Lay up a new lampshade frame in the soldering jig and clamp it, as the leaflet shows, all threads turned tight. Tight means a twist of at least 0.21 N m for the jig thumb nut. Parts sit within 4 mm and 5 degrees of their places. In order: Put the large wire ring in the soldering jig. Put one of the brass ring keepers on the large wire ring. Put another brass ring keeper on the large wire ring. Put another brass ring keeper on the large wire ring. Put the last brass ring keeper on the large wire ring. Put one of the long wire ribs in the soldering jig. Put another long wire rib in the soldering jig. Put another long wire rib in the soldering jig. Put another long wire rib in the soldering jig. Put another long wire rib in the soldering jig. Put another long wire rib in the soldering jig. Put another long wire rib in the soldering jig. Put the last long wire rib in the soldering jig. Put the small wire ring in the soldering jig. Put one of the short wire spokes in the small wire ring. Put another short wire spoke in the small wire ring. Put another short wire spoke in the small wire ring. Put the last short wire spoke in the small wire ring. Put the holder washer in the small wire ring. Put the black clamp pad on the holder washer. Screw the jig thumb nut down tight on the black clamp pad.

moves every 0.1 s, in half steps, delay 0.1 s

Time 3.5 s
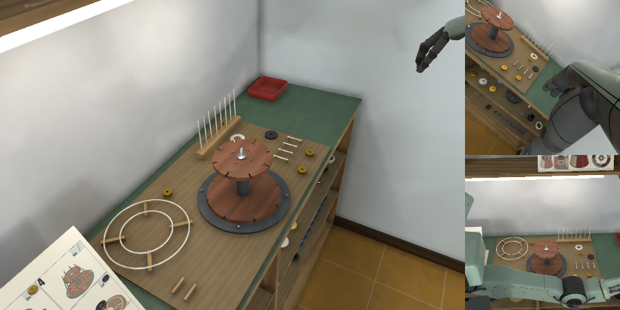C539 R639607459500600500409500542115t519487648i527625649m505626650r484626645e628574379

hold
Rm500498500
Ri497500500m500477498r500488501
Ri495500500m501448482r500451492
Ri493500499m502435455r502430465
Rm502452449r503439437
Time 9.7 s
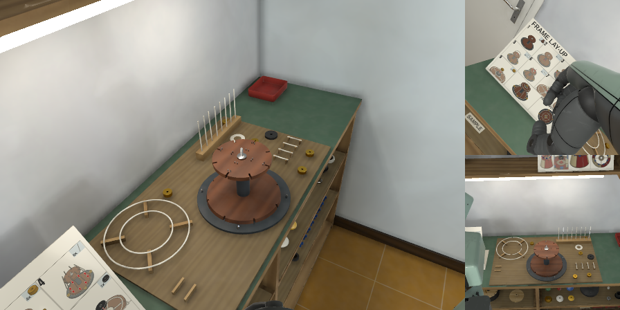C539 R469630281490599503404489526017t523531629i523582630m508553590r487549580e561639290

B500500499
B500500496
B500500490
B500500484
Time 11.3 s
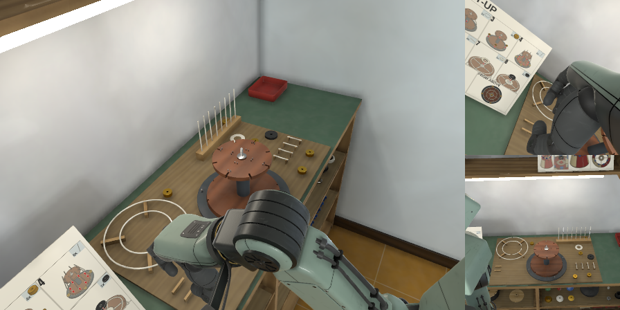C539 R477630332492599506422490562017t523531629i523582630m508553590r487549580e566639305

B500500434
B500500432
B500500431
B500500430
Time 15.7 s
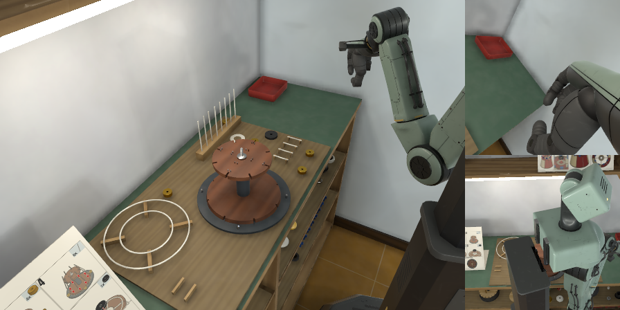C539 R591630501501599510508490599017t523531629i523582630m508553590r487549580e617639412

B557500500
B553500501
B549500501
B544500500
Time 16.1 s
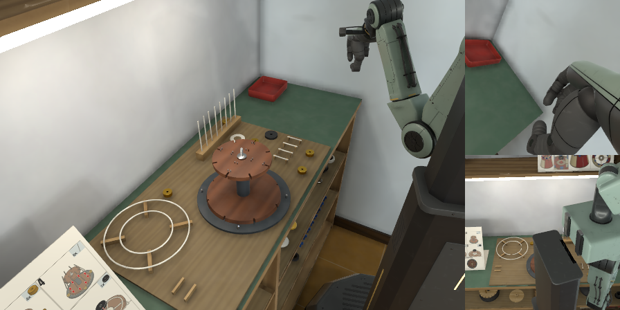C539 R597630524501599510508490599017t523531629i523582630m508553590r487549580e623639435

B539500500
B534500500
B528500500
B521500500
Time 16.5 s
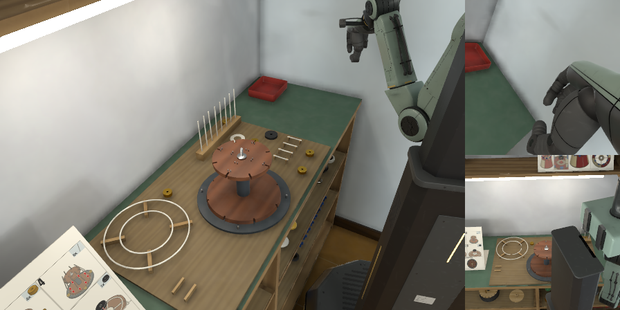C539 R601630538501599510508490599017t523531629i523582630m508553590r487549580e627639450

B515500500
B508500500
B502500501
B500500505
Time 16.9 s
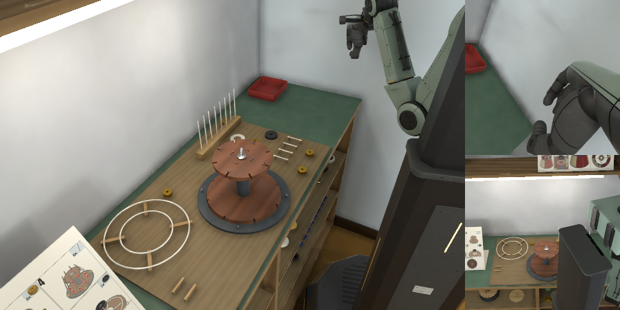C539 R601630542501599510507490599017t523531629i523582630m508553590r487549580e628639454

B500500510
B500500516
B500500522
R497500500 B500500528
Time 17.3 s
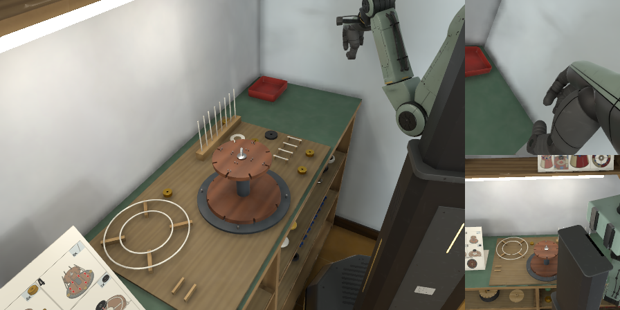C539 R596630541500599510503490599017t523531629i523582630m508553590r487549580e626639453

R499500499500498500500 B500500533
R499500499 B500500538
B500500542
B500500547
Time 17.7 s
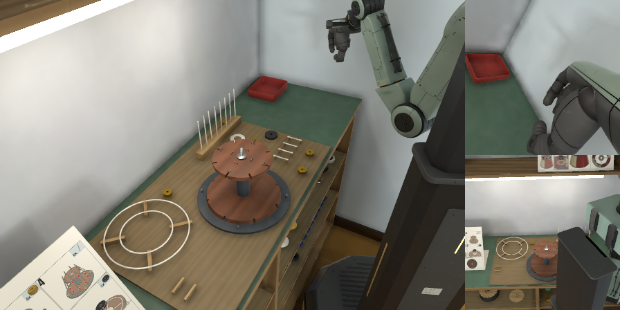C539 R582630536499599510491490599017t523531629i523582630m508553590r487549580e622639452

B500500551
B500500555
B500500558
B500500561
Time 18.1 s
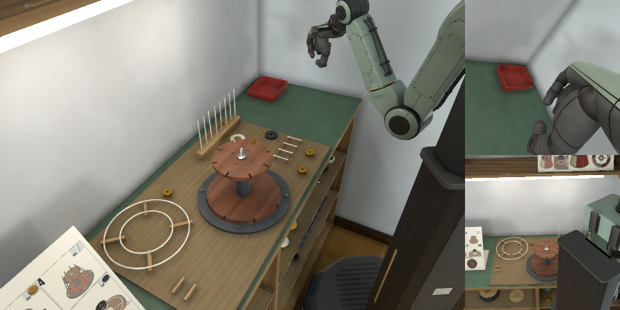C539 R562630526497599510475490596017t523531629i523582630m508553590r487549580e616639450

B500500564
B500500566
R499498498 B500500568
B500500569
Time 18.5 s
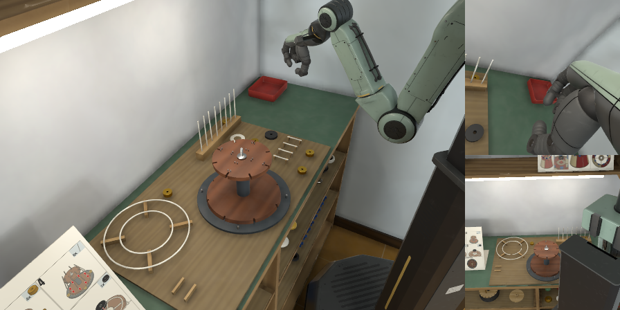C539 R542630510495599509456490589017t523531629i523582630m508553590r487549580e610639447

R500500500 B500500569
B500500569
R500500500 B500500569
B500500568
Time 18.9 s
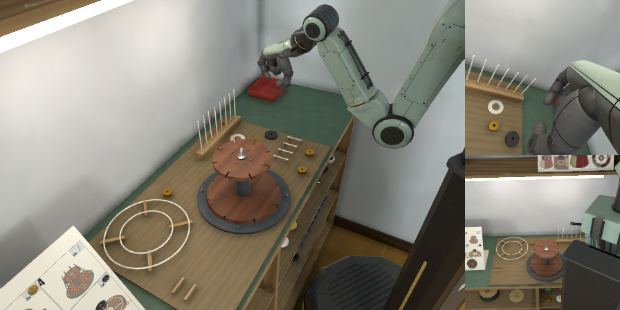C539 R524630488494599508438490578017t523531629i523582630m508553590r487549580e604639441

B500500567
B500500565
B500500563
B500500561
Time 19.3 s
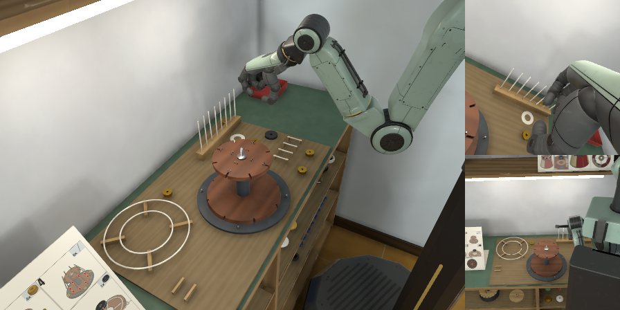C539 R512630466492599507424490564017t523531629i523582630m508553590r487549580e599639435

B500500558
B500500554
B500500550
B500500546
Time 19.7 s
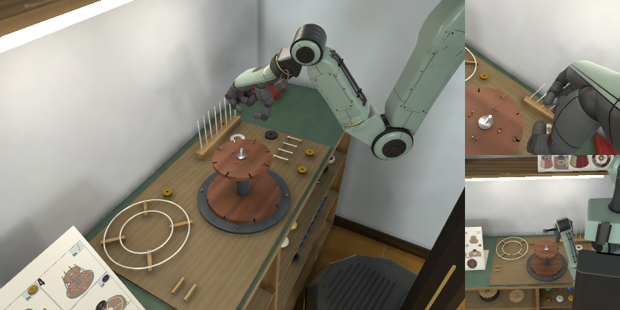C539 R505630445491599505414490550017t523531629i523582630m508553590r487549580e596639430

R501500502 B500500541
B500500536
B500500531
B500500527
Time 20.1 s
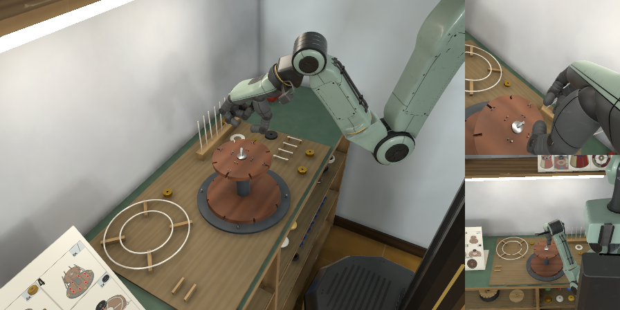C539 R503630430490599504409490540017t523531629i523582630m508553590r487549580e595639426

B500500521
B500500515
R501500503 B500500509
hold
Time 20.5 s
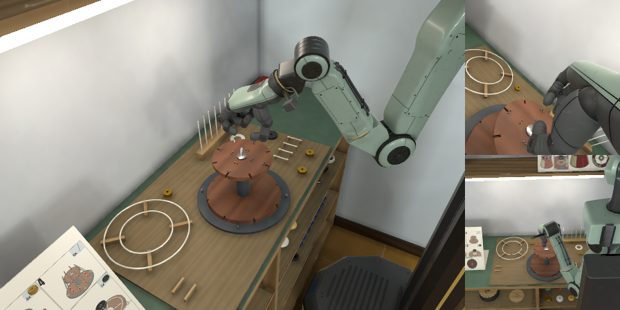C539 R502630424490599504407490535017t523531629i523582630m508553590r487549580e595639424

hold
hold
E508500
E530501
E563503
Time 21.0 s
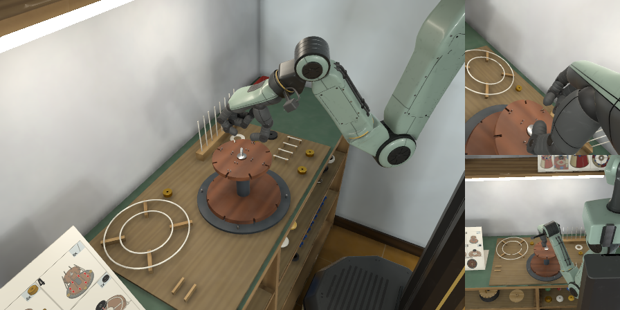C539 R502630424490599504407490535017t523531629i523582630m508553590r487549580e595640424

E596505
E620506
E631506
E626506
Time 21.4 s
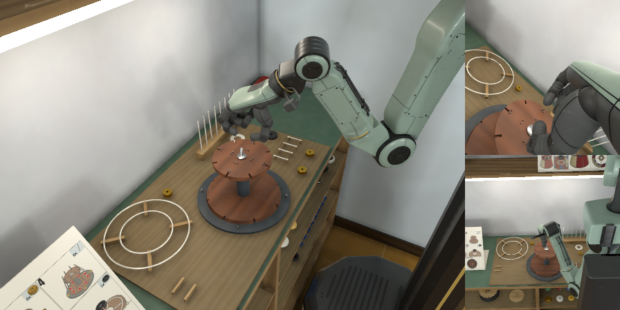C539 R502630424490599504407490535017t523531629i523582630m508553590r487549580e595640424

E606505
E573504
hold
hold
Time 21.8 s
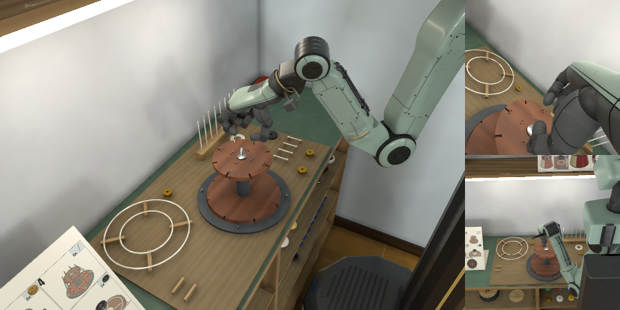C539 R502630424490599504407490535017t523531629i523582630m508553590r487549580e595640424

hold
R500500498
hold
hold
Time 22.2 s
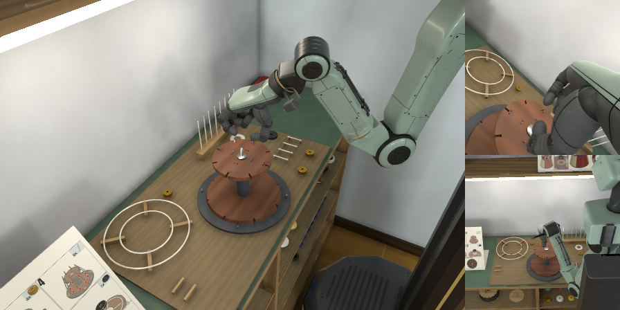C539 R502630424490599504407490535017t523531629i523582630m508553590r487549580e595639424

hold
R482520486
R464540470500502502500
R451554459
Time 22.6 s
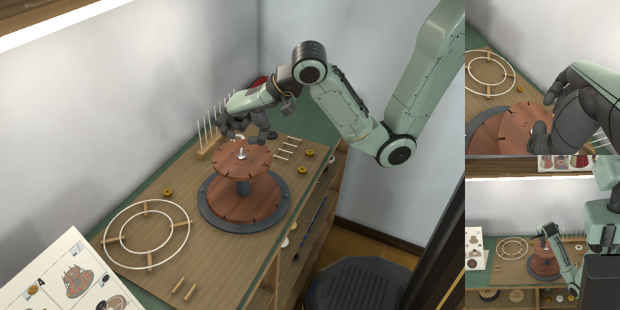C539 R498634421490599504407489536018t523531629i523582630m508553590r487549580e595640423

R445560454500502502500
R443564454499504502500
R443564454499504502500
R443564454497504503500
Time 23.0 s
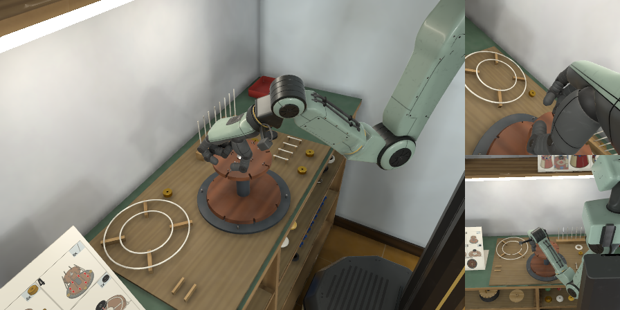C539 R486648411490599504408489538018t523531629i523582630m508553590r487549580e592639420

R443564454495504503500
R445566454495502505500
R446566456495502505500
R446566456493502506500
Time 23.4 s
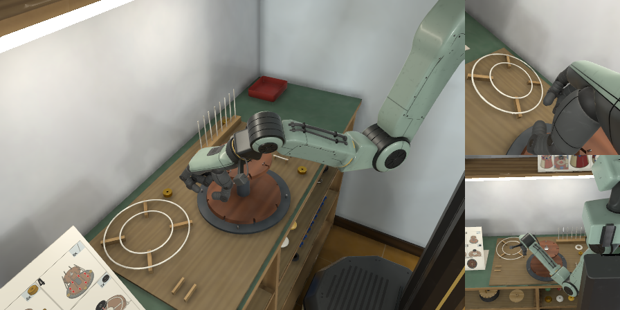C539 R474662401488599501409489541018t523531629i523582630m508553590r487549580e587637417

R446566458491502506500
R447566460490502509500
R451566461490502511500
R464562470492500508500
